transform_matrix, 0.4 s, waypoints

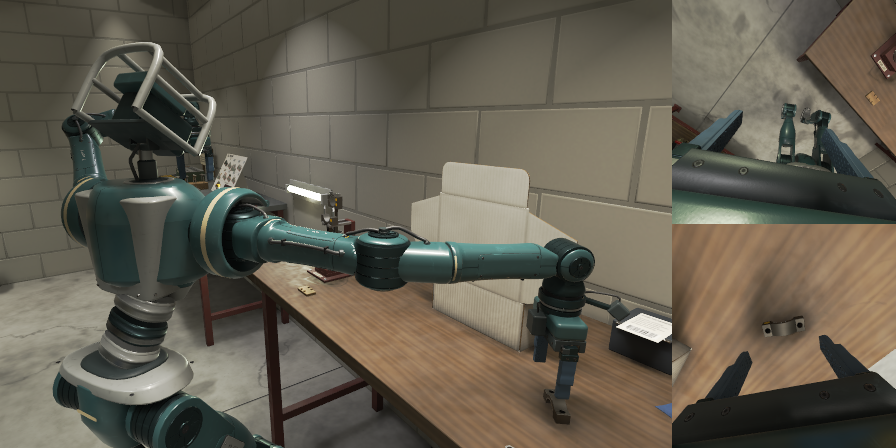R 176 -796 75, 0 2 -100, -93 -36 -1, 94. L 389 243 342, 0 0 -100, 0 -100 0, 110. Base. Camera -564 -775 516, 85 46 -25, 47 -88 -2
right matrix: 0.364 -0.931 0.001 0.176 -0.931 -0.364 0.017 -0.796 -0.015 -0.007 -1.000 0.075; gripper: 0.094
left matrix: 1.000 0.001 0.000 0.389 0.001 -1.000 -0.001 0.243 0.000 0.001 -1.000 0.342; gripper: 0.110
base: 0.000 0.000 0.000

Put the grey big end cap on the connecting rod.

right matrix: 0.325 -0.946 -0.007 0.179 -0.946 -0.325 -0.005 -0.812 0.002 0.009 -1.000 0.015
left matrix: 1.000 0.002 0.000 0.389 0.002 -1.000 -0.001 0.243 0.000 0.001 -1.000 0.343
